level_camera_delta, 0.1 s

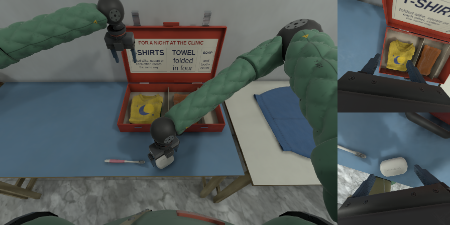R -17 622 265, 0 100 -1, 82 0 57, 108. L -200 375 631, 0 99 14, 100 0 0, 72. Base. Head 0 50. Camera 685, 0 77 64, 100 0 0

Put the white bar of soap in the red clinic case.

R500510499 L500500500 B500500500
